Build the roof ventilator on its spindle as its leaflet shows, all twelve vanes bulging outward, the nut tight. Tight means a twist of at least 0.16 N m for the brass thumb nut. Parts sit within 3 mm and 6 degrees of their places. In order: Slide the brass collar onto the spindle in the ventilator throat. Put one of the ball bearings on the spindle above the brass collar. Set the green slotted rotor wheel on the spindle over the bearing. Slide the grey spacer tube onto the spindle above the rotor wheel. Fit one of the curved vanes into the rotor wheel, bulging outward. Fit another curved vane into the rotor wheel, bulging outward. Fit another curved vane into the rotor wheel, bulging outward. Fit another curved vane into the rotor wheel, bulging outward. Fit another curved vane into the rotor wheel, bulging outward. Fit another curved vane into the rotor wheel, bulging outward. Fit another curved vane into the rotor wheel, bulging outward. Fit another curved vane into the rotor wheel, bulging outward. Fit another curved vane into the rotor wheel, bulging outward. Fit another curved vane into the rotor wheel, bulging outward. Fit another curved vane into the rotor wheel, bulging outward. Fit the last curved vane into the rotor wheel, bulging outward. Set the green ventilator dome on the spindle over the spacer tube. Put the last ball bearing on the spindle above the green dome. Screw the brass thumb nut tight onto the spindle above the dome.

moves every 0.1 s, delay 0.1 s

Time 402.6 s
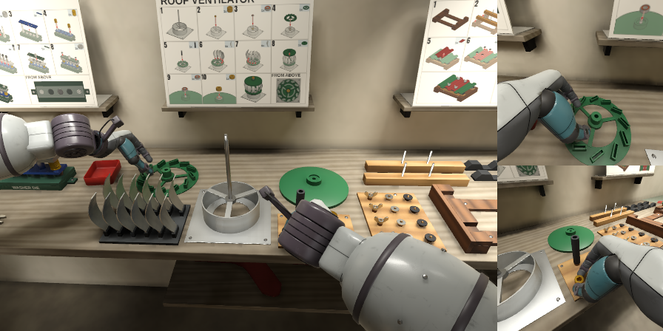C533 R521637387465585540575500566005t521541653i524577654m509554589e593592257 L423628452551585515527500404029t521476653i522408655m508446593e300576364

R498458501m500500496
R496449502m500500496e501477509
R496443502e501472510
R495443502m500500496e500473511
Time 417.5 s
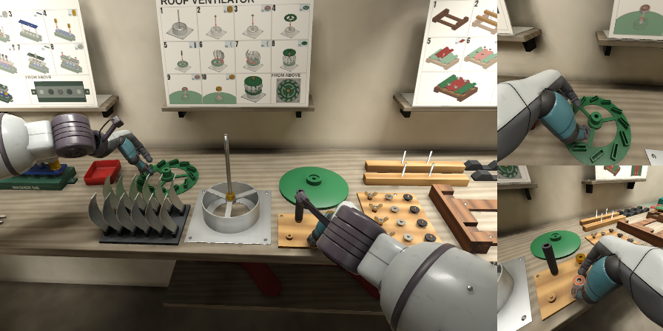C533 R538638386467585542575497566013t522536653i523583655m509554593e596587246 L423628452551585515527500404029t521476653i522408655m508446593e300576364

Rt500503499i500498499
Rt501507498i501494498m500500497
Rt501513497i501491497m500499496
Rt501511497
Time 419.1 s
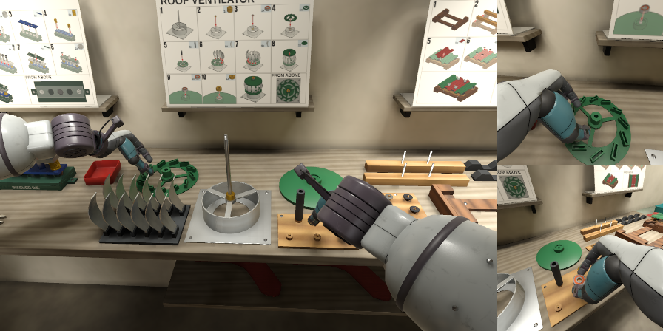C533 R537621386467585542575497566010t522537653i524581654m509555579e596582247 L423628452551585515527500404029t521476653i522408655m508446593e300576364

R491447503m500501499e499479513
R491447504e499480514
R487448507e497479520
R482450509e496480524
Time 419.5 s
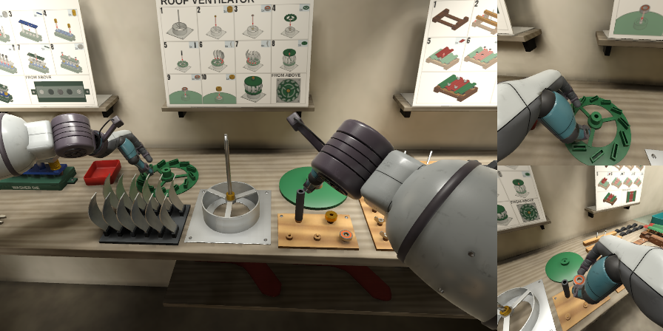C533 R533599388467585542575497566011t522537653i524581654m509556579e596574251 L423628452551585515527500404029t521476653i522408655m508446593e300576364

R473456513e492480534
R466464517e489483541
R459473521e486484546
R455483523e483486548
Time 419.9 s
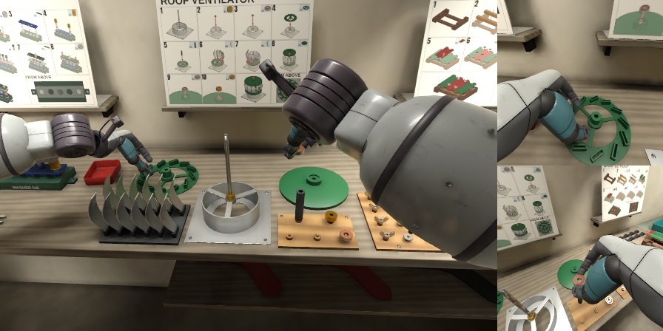C533 R522582394467585542575497566011t522537653i524581654m509556578e593566265 L423628452551585515527500404029t521476653i522408655m508446593e300576364

R453493524e481490548
R452499524
R452504524
R452504524
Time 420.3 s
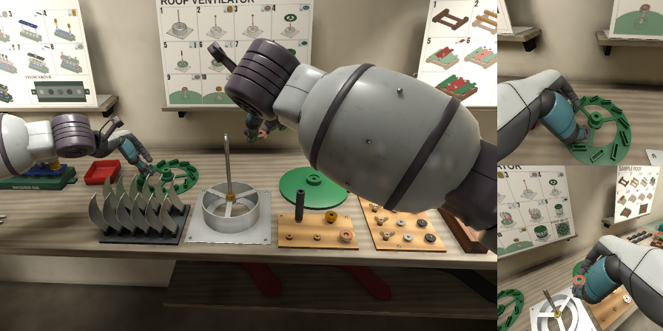C533 R502579403467585542575497566011t522537653i524581654m509556578e585561285 L423628452551585515527500404029t521476653i522408655m508446593e300576364

R459504520
R469503515
R482501509
hold
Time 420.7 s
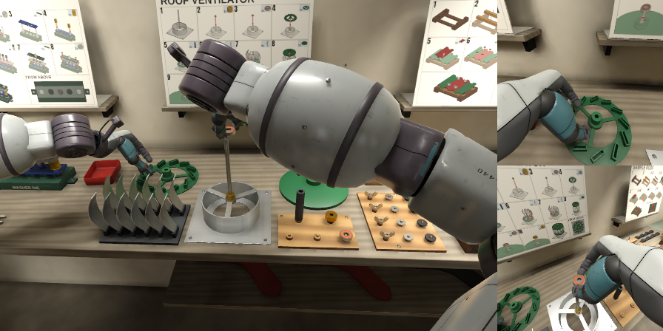C533 R487581411468585542575497566011t522537653i524581654m509556578e575561301 L422628453551585515527500404029t521476653i522408655m508446593e300576364

R500500500
hold
hold
R499501500
R499502499
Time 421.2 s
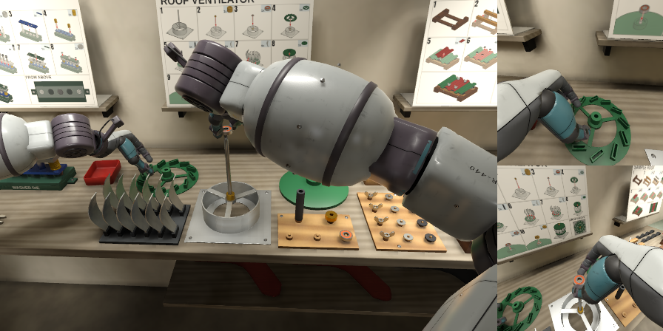C533 R486581412467585542575496566011t522537653i524581654m509556578e574561303 L423628452551585515527500404029t521476653i522408655m508446593e300576364

R499503499
R500504500
R500505500
R500506500
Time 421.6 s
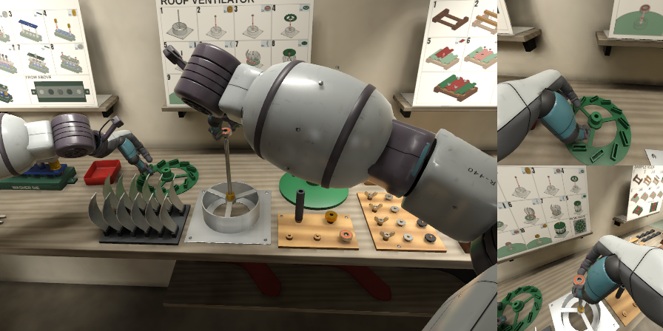C533 R486582411467585542575496566011t522537653i524581654m509556578e574561303 L423628452551585515527500404029t521476653i522408655m508446593e300576364

R500506500t502511497
R500506500
R500506500
R500506500
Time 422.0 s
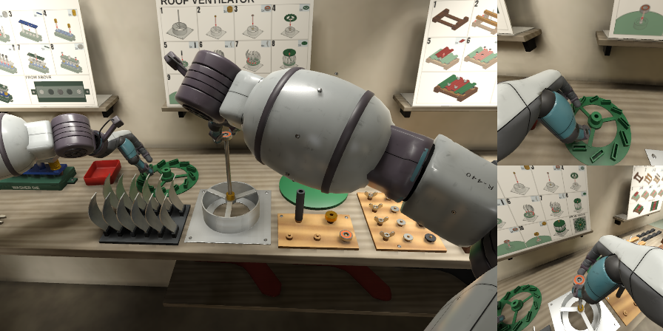C533 R486584411467585542575496566011t522537653i524582654m509556578e574563303 L423628452551585515527500404029t521476653i522408655m508446593e300576364

R500504500
hold
hold
R500515500e502505498
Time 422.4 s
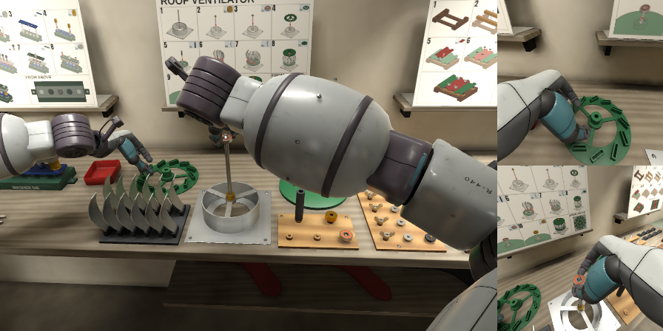C533 R486586411467585542575496566011t522537653i524582654m509556578e574564303 L423628452551585515527500404029t521476653i522408655m508446593e300576364

R501531501e502513498
R501544501e502522498
R501546501e503525497
R500548500e501526498
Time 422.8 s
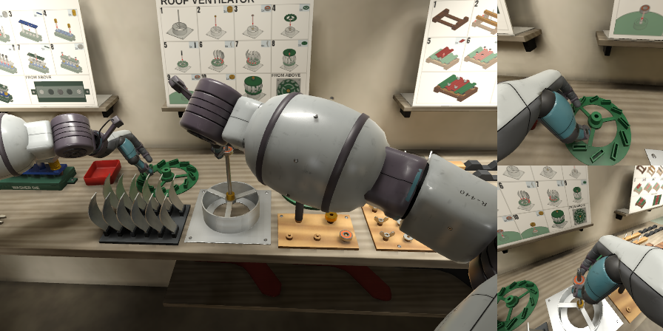C533 R486596412467585542575496566011t522537653i524581654m509556578e575568302 L422628452551585515527500404029t521476653i522408655m508446593e300576364

R501548500e503526496
R501544501e501523497
R501539501
R501529501
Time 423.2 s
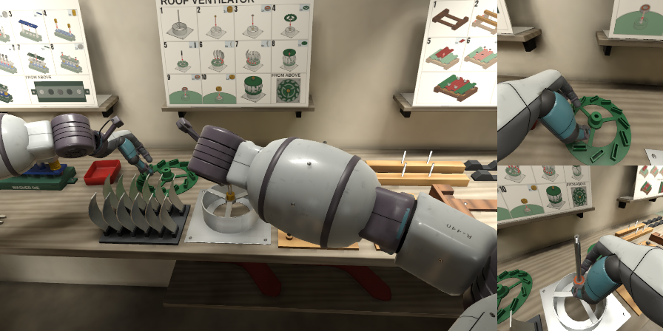C533 R486616411467585542575497566011t522537653i524581654m509556578e575579301 L422628452551585515527500404029t521476653i522408655m508446593e300576364

R501520501
R501510501
hold
hold
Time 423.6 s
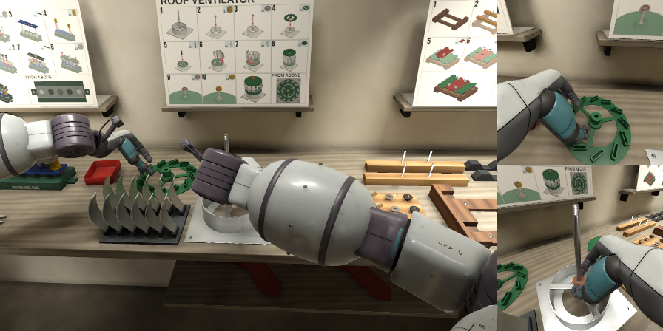C533 R486625411467585542575497566011t522537653i524581654m509556578e575584300 L422628452551585515527500404029t521476653i522408655m508446593e300576364

R500500500
hold
hold
hold
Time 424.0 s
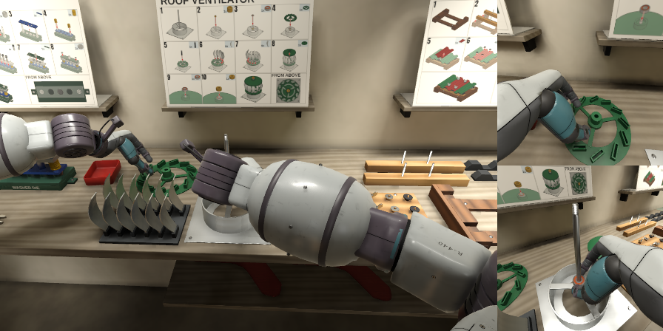C533 R486625411467585542575497566011t523537653i524581654m509556578e575584300 L423628452551585515527500404029t521476653i522408655m508446593e300576364

R500500500
hold
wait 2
Rt501511498i501491498 L501501501
R501500501500496500500t500505499i500495499 L508504503
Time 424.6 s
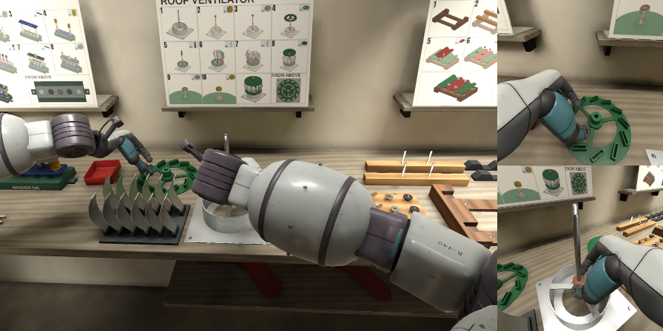C533 R486625411467585542575497566011t522537653i524581654m509556578e575584300 L423628452551585515527500404029t521476653i522408655m508446593e300576364

R501501501501494500500t500499500i500499500 L515507505
R502501501501495500500i501500500 L522511507
Ri500501500 L523515508
R500500501t500500499i500501500 L517517506
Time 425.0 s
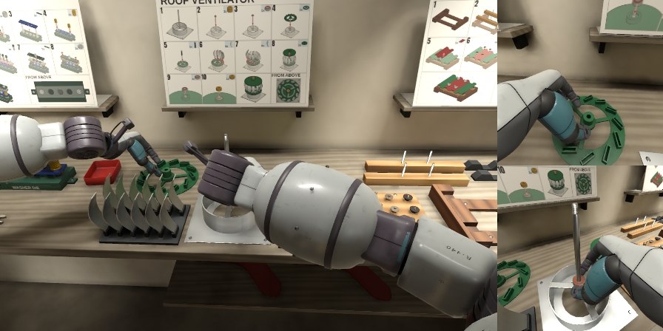C533 R486625411465584540571496570014t523534653i524582655m509556578e577584299 L429631455551585515527500404029t521476653i522408655m508446593e304577368

R501500499t500499500i500502500 L508515503
R509497491t500496500i500504500 L502509501
R520494481i500503500
R532494472499501500500t500496500i499502500m500499504
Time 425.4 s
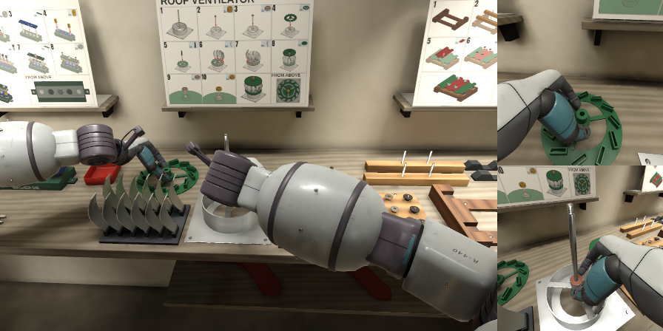C533 R488624409465585540571496570018t522532653i524585654m509556578e578583297 L432637456551585515527500404029t521476653i522408655m508446593e308580371

R540497467499502501500t499497500i499501500m500498508
R544500466499502502500i499502500m500498509e525494448
R546503467498502502500m500500508
R550505473498503501500m500501506
